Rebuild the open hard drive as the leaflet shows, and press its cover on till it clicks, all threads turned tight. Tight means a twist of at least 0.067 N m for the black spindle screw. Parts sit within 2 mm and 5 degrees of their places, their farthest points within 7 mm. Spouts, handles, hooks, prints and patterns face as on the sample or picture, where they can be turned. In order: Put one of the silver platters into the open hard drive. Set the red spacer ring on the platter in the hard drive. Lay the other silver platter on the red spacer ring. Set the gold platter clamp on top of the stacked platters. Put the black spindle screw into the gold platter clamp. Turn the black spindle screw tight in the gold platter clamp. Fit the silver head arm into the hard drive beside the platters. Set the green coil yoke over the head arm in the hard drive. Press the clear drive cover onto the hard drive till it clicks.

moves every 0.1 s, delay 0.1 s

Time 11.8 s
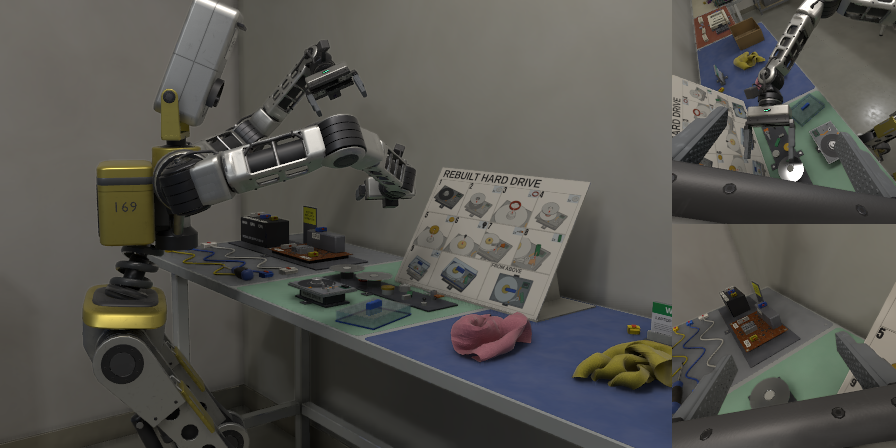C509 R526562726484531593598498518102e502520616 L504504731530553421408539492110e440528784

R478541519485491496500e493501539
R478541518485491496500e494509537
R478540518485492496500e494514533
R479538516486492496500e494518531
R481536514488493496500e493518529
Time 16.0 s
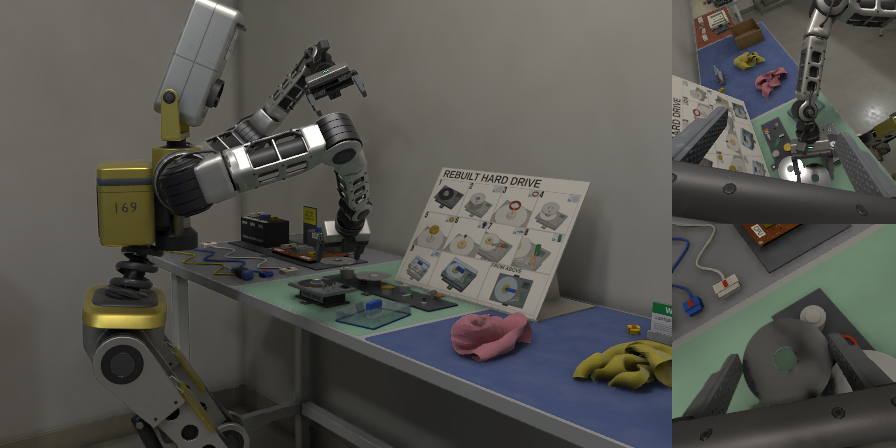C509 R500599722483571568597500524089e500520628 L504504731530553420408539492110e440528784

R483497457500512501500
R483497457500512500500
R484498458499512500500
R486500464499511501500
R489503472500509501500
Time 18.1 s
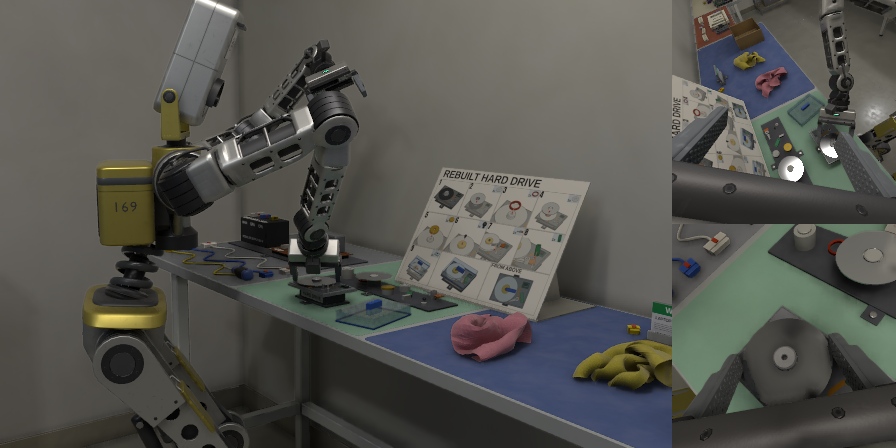C509 R489605693504571571600500494089e498511610 L504504731530553421408539492110e440528784

hold
hold
hold
R500500500500500499512
hold
R500500500500500500500
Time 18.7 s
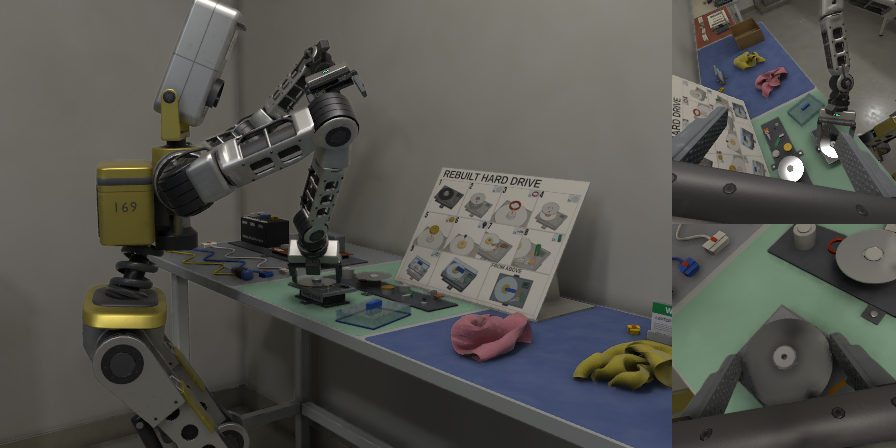C509 R489605693504571571600500494101e498511610 L504504731530553421408539492110e440528784

hold
R500497500
R500492500
R503488505499499500460
R508487513497496500460
R515491522494494499460
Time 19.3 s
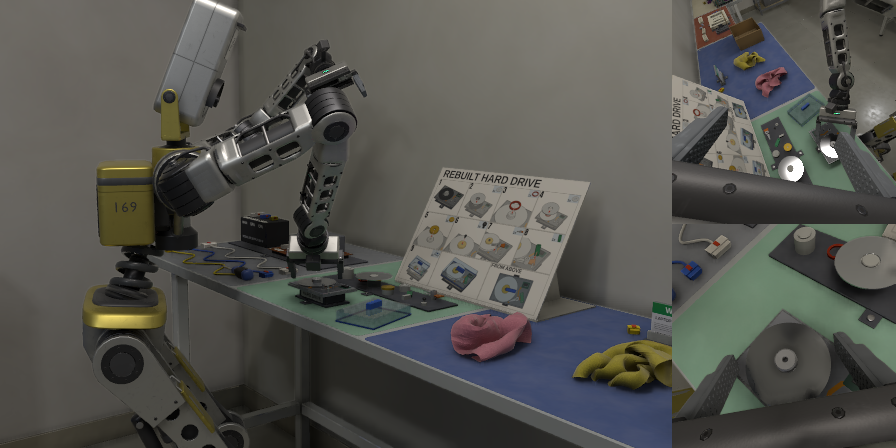C509 R490602694504571570600500494083e497508610 L504504731530553421408539492110e440528784

R521498530492491499478
R525502536491490499500
R526504537491490499500
R525504537491489498500
R526504536491489498500
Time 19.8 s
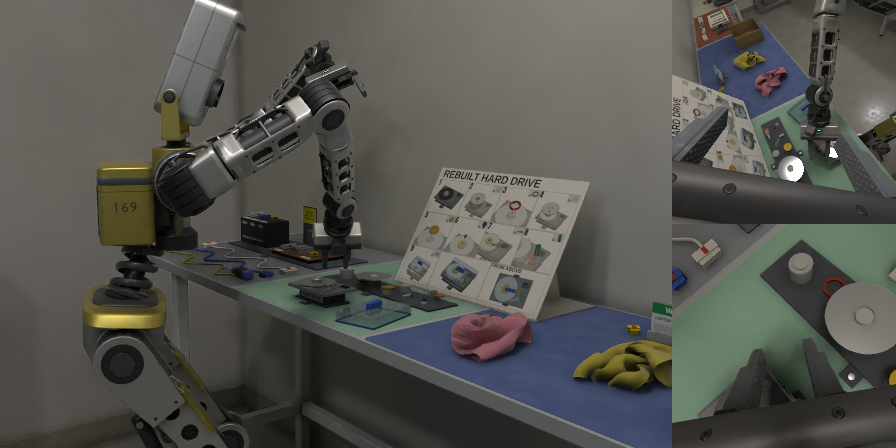C509 R503601713493582557599499513039e493507633 L504504731530553421408539492110e440528784

R526503536491490498500e498525537
R524503534492491498500e501534532
R522504530493492498500e501539527
R519510524494493499500e499544526
R515514517495495499500e496541522
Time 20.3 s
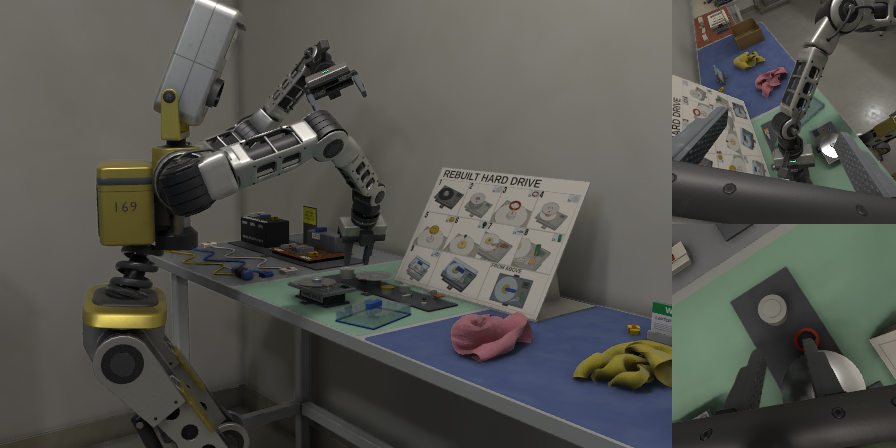C509 R514604730487589543595499531039e493522648 L504504731530553421408539492110e440528784

R508515508e497526511
R503511502e500512502
R501505500e502505498
hold
R501500500
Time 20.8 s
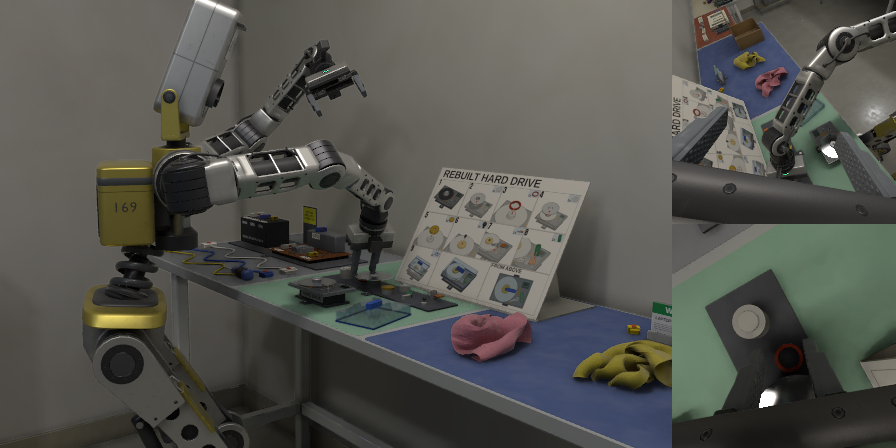C509 R518610734486591538594500535039e493535654 L504503731530553421408539492110e440528784

hold
hold
Re503505496
Re506512493
Re506513492
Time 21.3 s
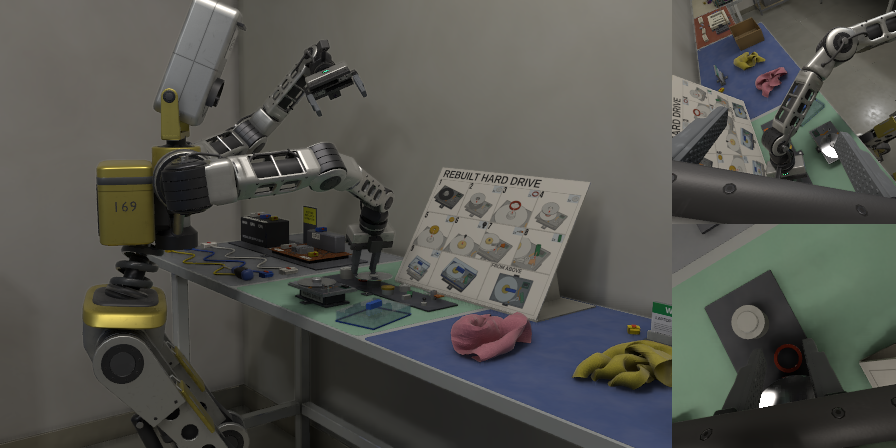C509 R518610734486591538594500535039e493536653 L504504731530553421408539492110e440528784

R500500500e505513493
Re504514494 Le500501500
Re503516495 Le500501500
Re502515494
Re501515495
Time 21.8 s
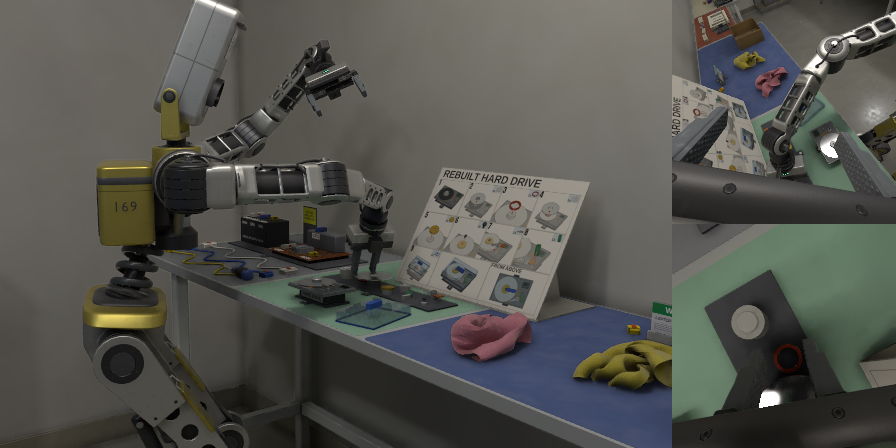C509 R518610734486591538594500535039e496545649 L504504731530553421408539492110e440528784

Re500517496
Re500515499
hold
hold
hold
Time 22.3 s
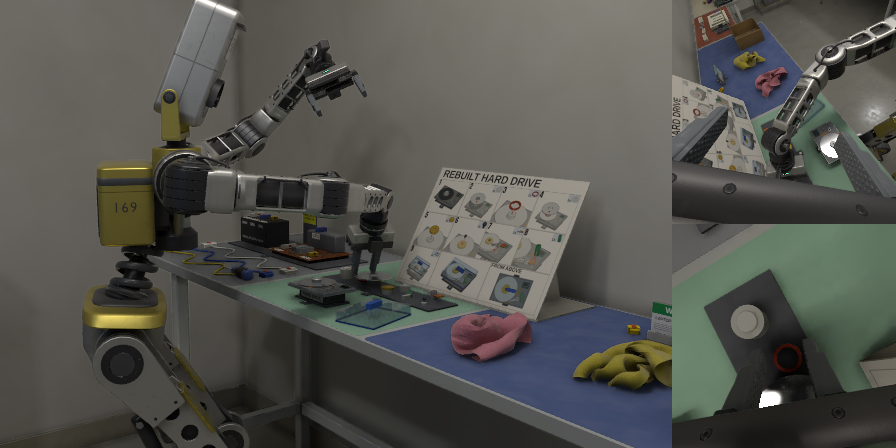C509 R518610734486591538594500535039e496551648 L504504731530553421408539492110e440528784

hold
R501504500
R501508501
R500510501
R499509500
R500505500
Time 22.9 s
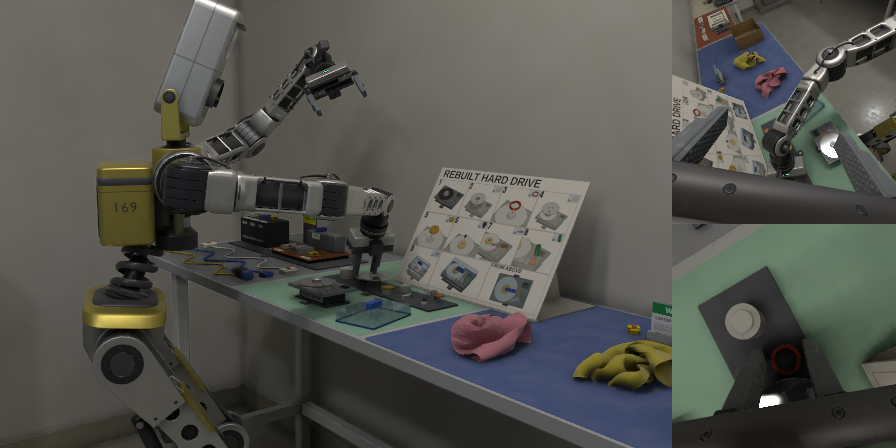C509 R518613734486591538594500535039e495553649 L504504731530553421408539492110e440528784

R500502500
hold
R500500500500500500497
hold
hold
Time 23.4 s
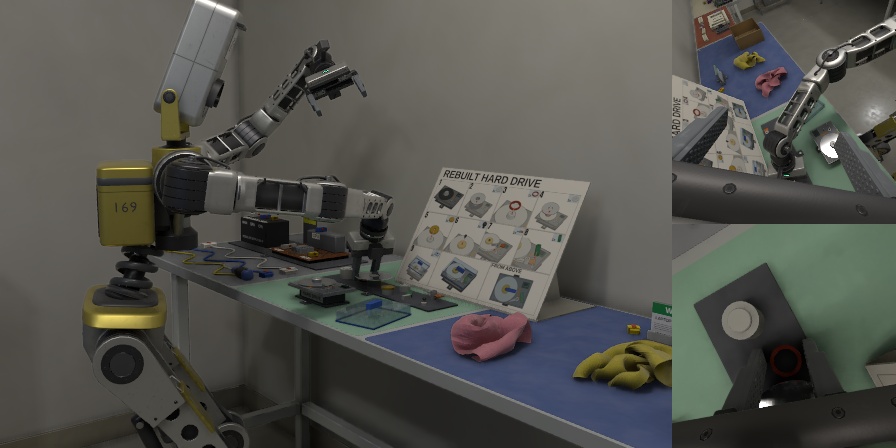C509 R518614734486591538594500535039e495553649 L504504731530553421408539492110e440528784

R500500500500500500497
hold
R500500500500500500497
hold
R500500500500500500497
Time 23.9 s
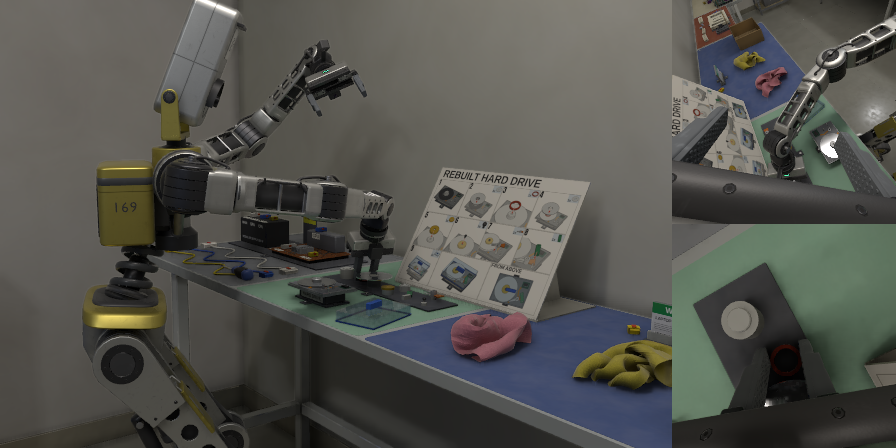C509 R518614734486591538594500535031e495553649 L504504731530553421408539492110e440528784

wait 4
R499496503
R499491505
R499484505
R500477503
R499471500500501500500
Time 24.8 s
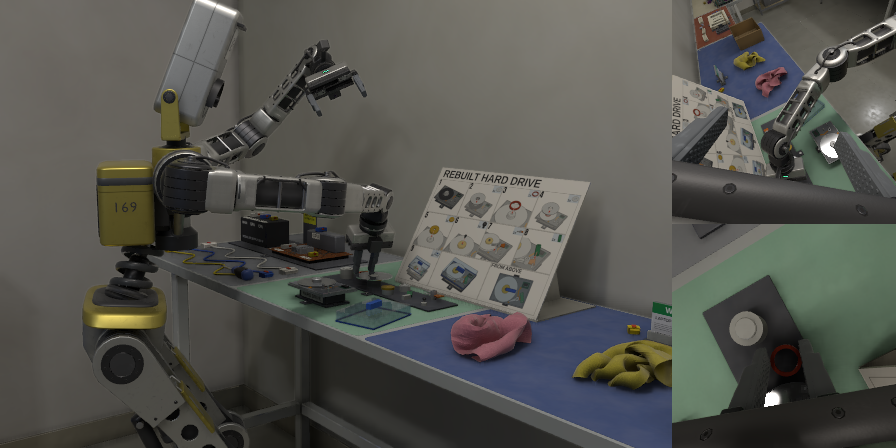C509 R518609736486591538594500535031e495551650 L504504731530553421408539492110e440528784

R497468496500502500500
R492474487500505500500
R485484477500509500500
R480491470500512500500
R476496464500514501500
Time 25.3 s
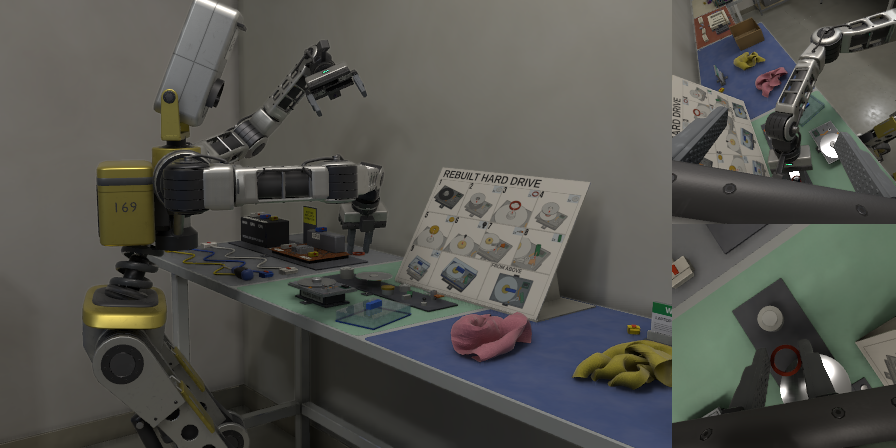C509 R513596729491591540597499524031e500542640 L504504731530553420408539492110e440528784

R473500460500516501500e510490454
R471501458500517501500e506490456
R470501458500517501500e502486461
R471502457499517501500e499486466
R474503461499515500500e498490472
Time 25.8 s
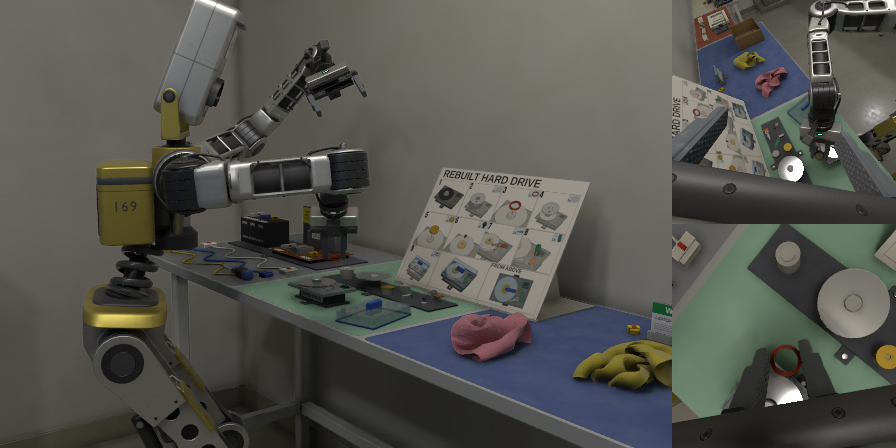C509 R498595706503591541600500493031e505535615 L504504731530553420408539492110e440528784

R478508468500513500500
R485513478500509501500
R492515489499504501500
R498513497
hold
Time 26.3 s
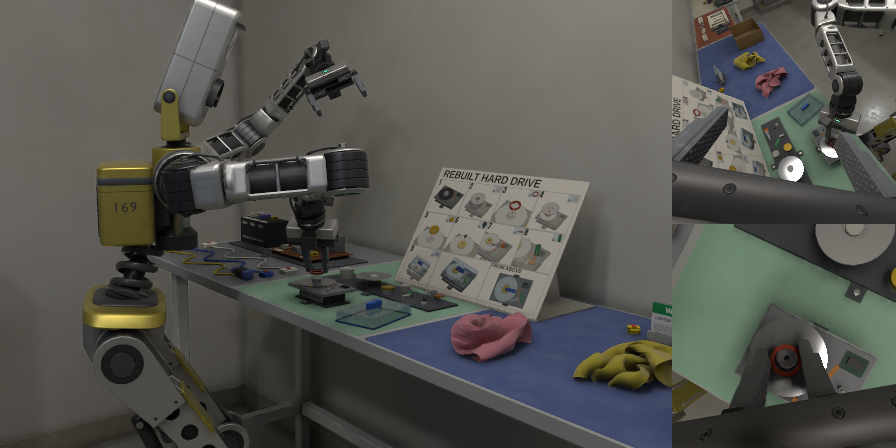C509 R490601694510591540597500476031e504534604 L504504731530553421408539492110e440528784

hold
R500500500
hold
R500501500
R500503500
R500505500
R500506500
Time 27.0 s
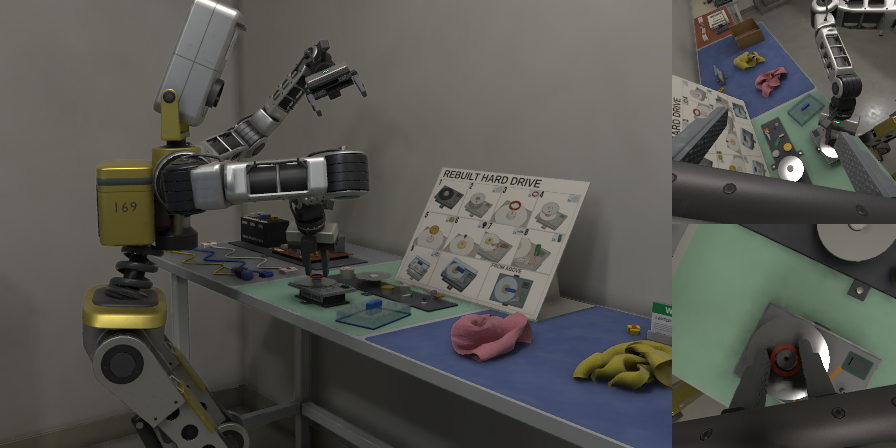C509 R490603694510591540597500476031e504535605 L504504731530553421408539492110e440528784

R500506500
R500506500
R500504500
hold
hold
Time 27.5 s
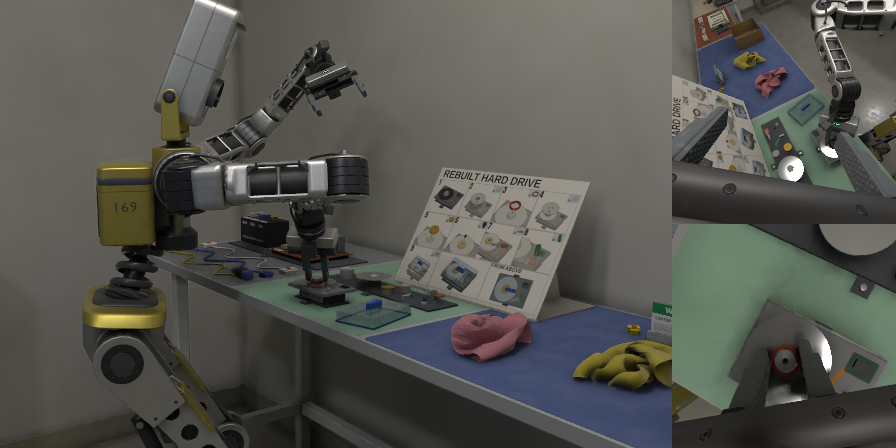C509 R490605694510591540597500476031e505537605 L504504731530553421408539492110e440528784

R500501500500500500510
hold
hold
R500500500
R500497500
R500493500
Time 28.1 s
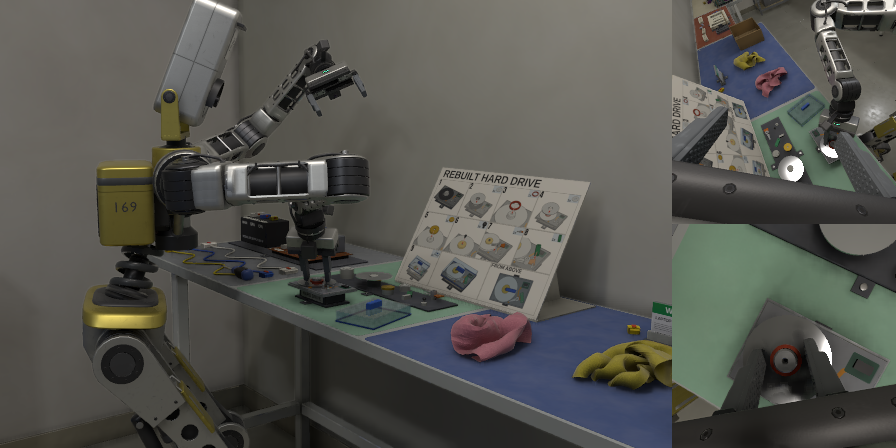C509 R490605694510591540597500476041e505537605 L504504731530553421408539492110e440528784

R504488503501501499540
R511486509502503499540
R521488516503506499540
R532494523505509498525e501499511
R537500527506511498500
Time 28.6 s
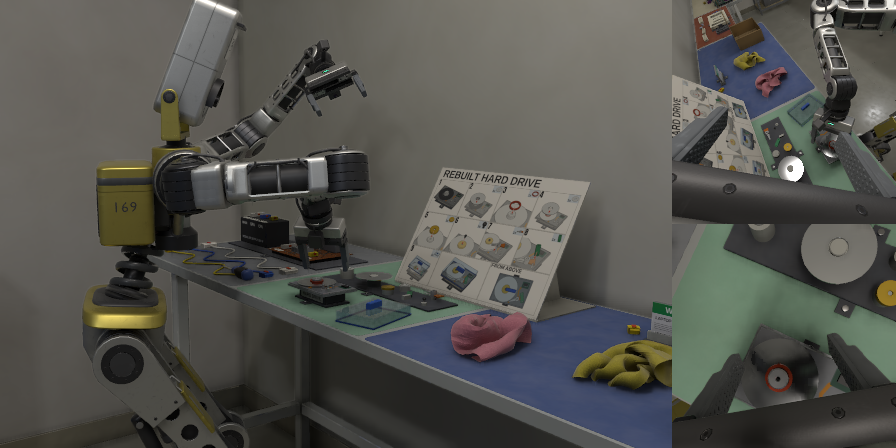C509 R497599699514589542595500470100e505535606 L504504731530553421408539492110e440528784

R539501528506511497500
R539501529506511497500
R539501529507511497500
R536502526506510497500
R529504521505508497500e499508517
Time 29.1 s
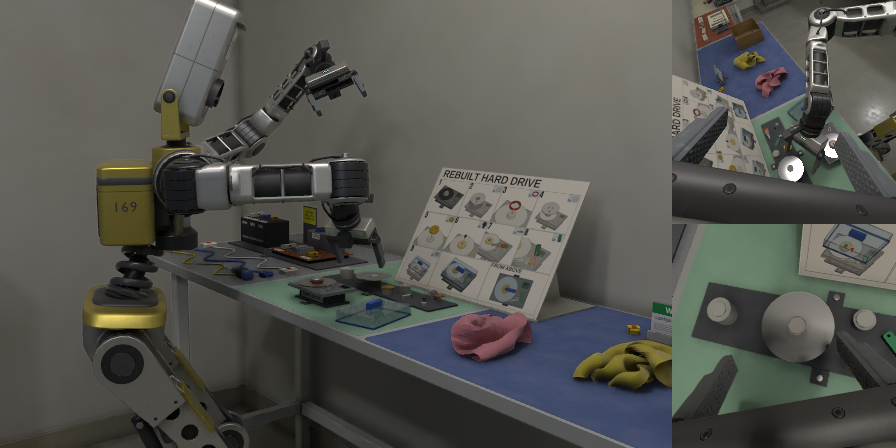C509 R518600715527583548587500450102e505539616 L504504731530553421408539492110e440528784

R520507515504506498500e499506513
R510510507
R502509502
hold
hold
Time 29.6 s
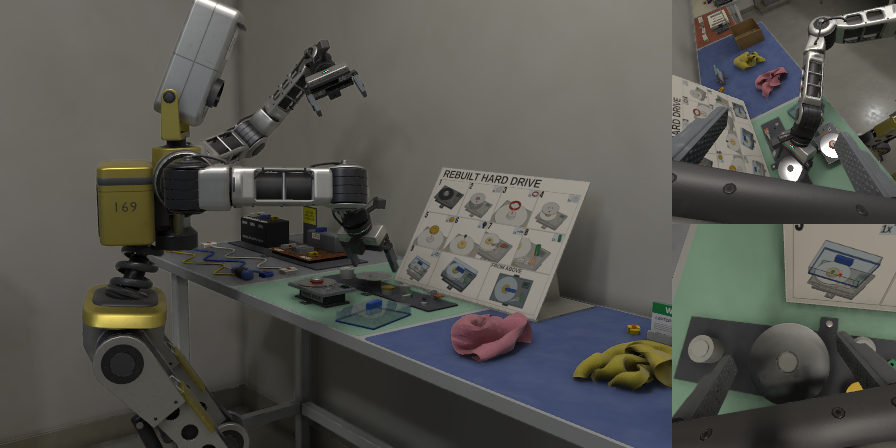C509 R525604720533581549583500444102e505543623 L504504731530553421408539492110e440528784

R500500500
hold
R500502499
R500506499
R500509500
R500509500
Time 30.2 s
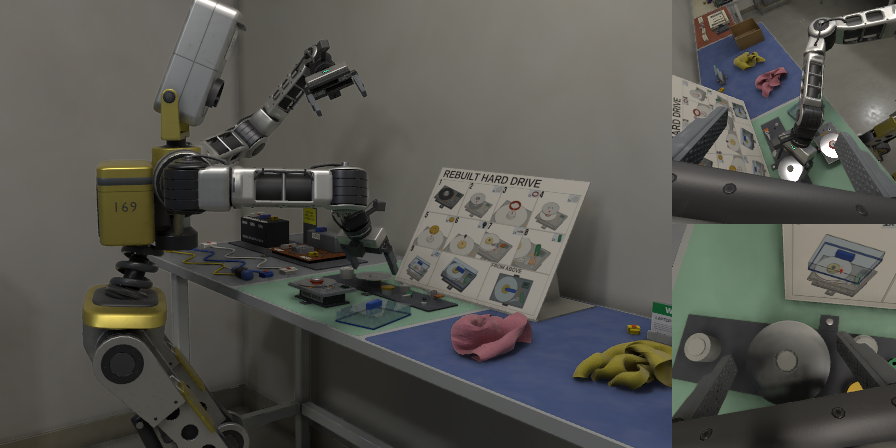C509 R525606720533581549583500444102e505544622 L504504731530553421408539492110e440528784

R500507500
R500504500
hold
hold
R500500500500500500497
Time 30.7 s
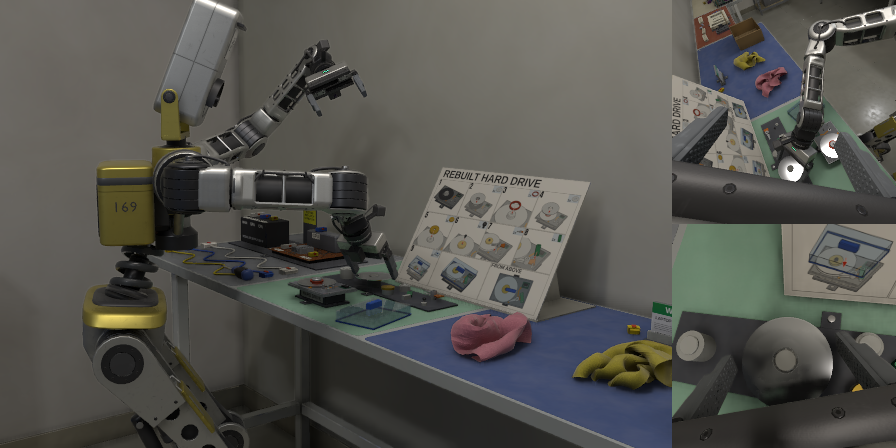C509 R525608720533581549583500444102e504546623 L504504731530553421408539492110e440528784

hold
R500500500500500500497
hold
R500500500500500500497
hold
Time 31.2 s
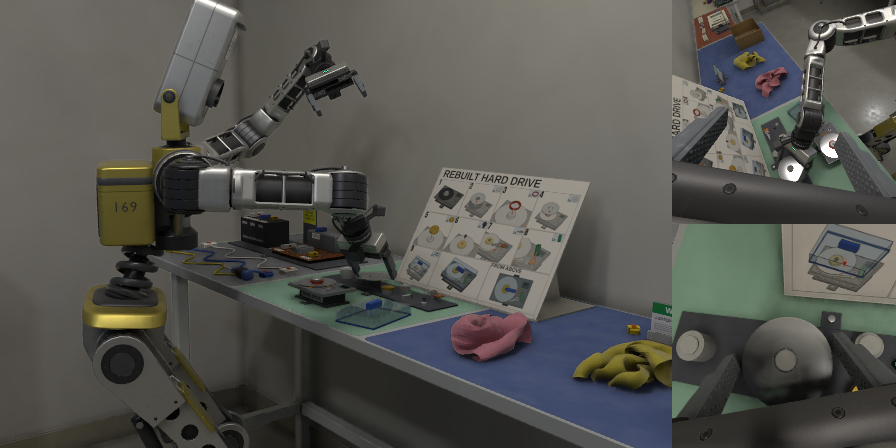C509 R525608720533581549583500445093e504546623 L504504731530553421408539492110e440528784

R500500500500500500497
hold
R500500500500500500497
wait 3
R500494500
R499488499
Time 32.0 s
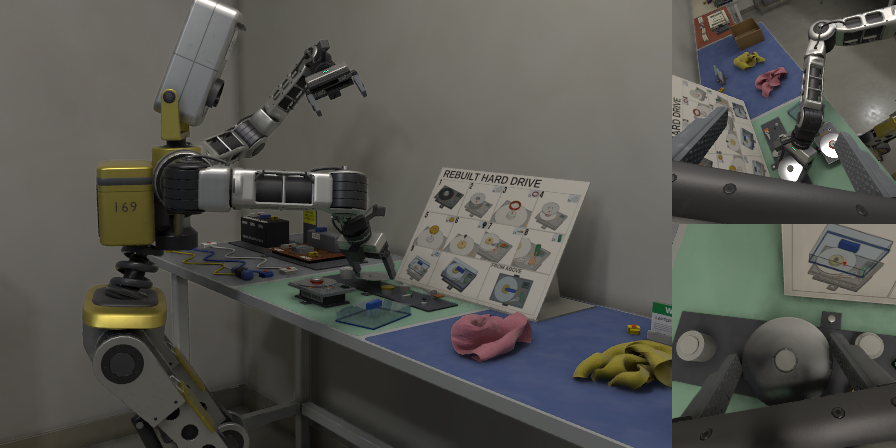C509 R525608720533581549583500445091e504546623 L504504731530553421408539492110e440528784

R493484494500498500500
R484483488500495500500
R474487480500492500500
R465493475500490500500e501492470
R462496472500490500500e499492471
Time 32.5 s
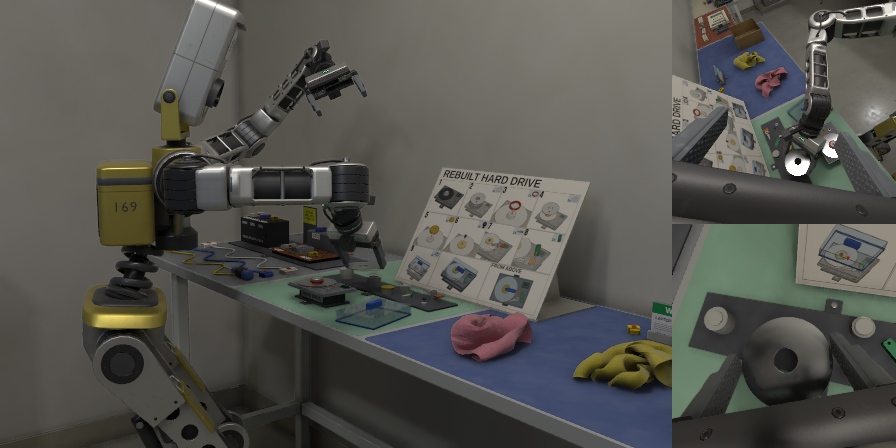C509 R516601713528581552588500452091e505542616 L504504731530553420408539492110e440528784

R461497472500489500500e498493471 Le499500500
R460497472500489501500
R462496473500489500500
R467501475499490500500
R474503481499493500500
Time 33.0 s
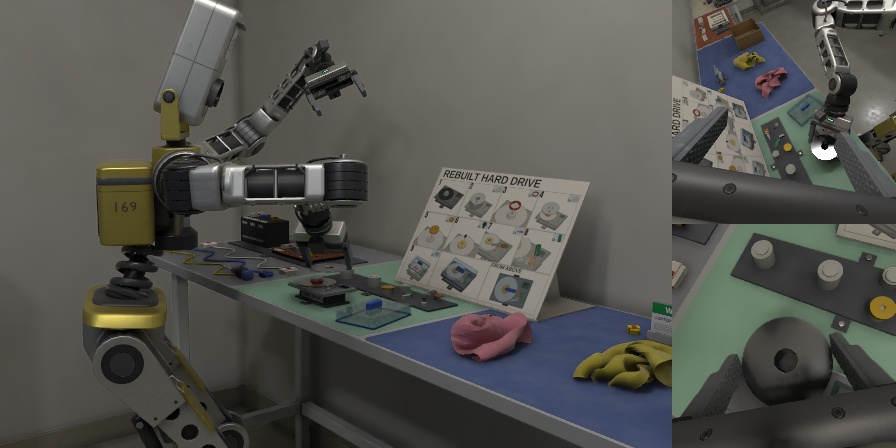C509 R495599698517580557596500471091e504539600 L504503731530553420408539492110e440528784

R485507490500496501500
R495510497e500502497
R500507499e500501500
R500502500
hold
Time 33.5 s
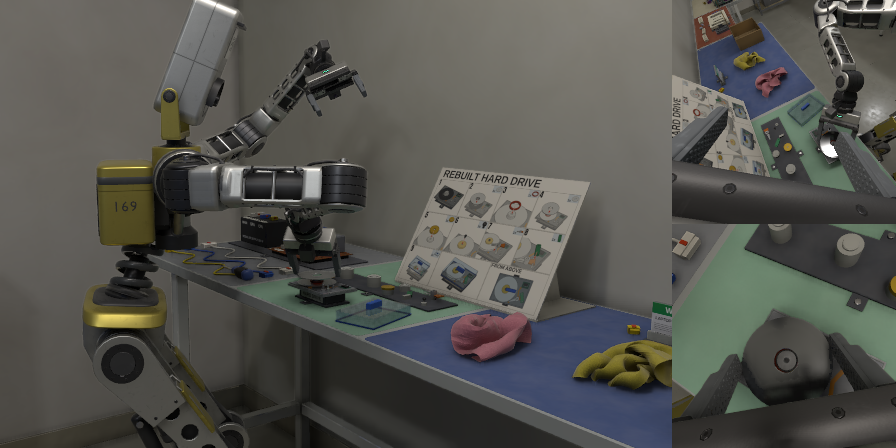C509 R489602694514580558597500476091e503541595 L504504731530553421408539492110e440528784

hold
R500502501
R500505501500500499500
R500507500
R500506500
hold
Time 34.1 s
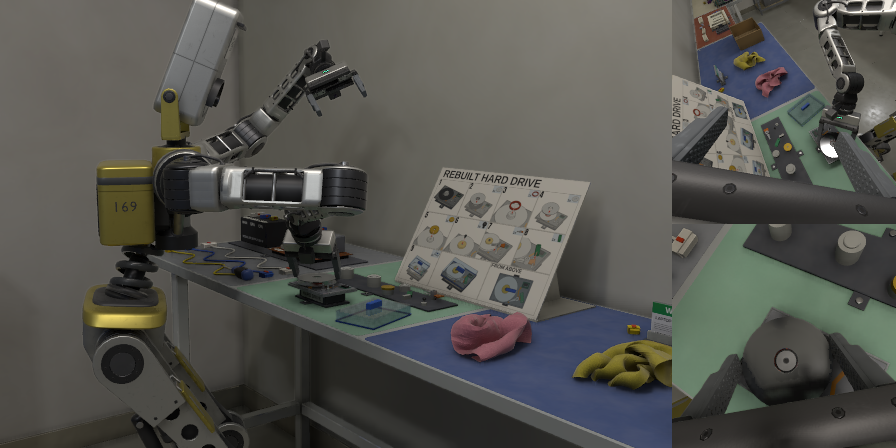C509 R489604694514580558597500476091e503543596 L504504731530553421408539492110e440528784

R500501500
hold
hold
R500500500500500500510
hold
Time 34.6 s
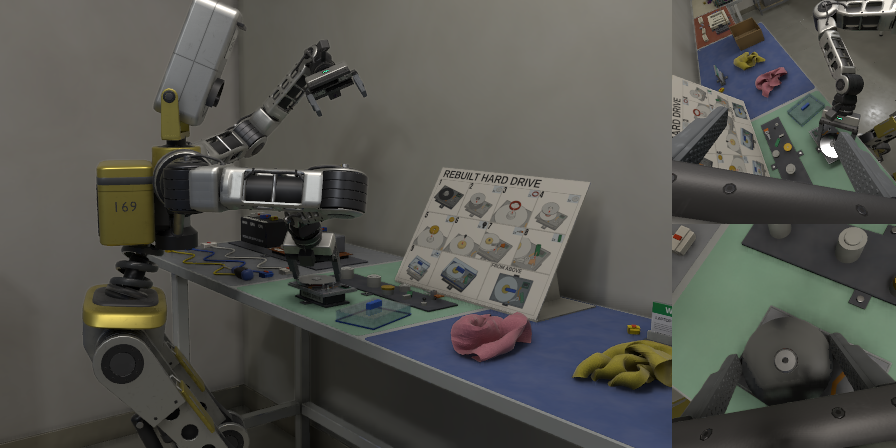C509 R490605694515580558597500476096e503543595 L504504731530553421408539492110e440528784

hold
hold
R500499500
R500495500
R502489500500501500460
R511487501500504500460
